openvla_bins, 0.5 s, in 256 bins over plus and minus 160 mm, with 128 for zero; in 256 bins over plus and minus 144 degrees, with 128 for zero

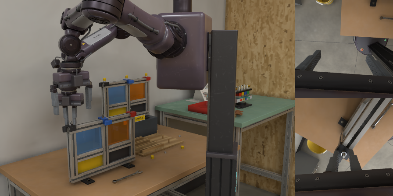R -323 100 1336, 1 98 19, 99 1 -11, 23. L -247 34 1053, 1 98 18, 72 -13 68, 110. Base. Camera 1344, -1 -98 -19

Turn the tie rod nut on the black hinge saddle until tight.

128 128 128 127 73 118 53 128 128 128 128 128 128 255 128 128 128
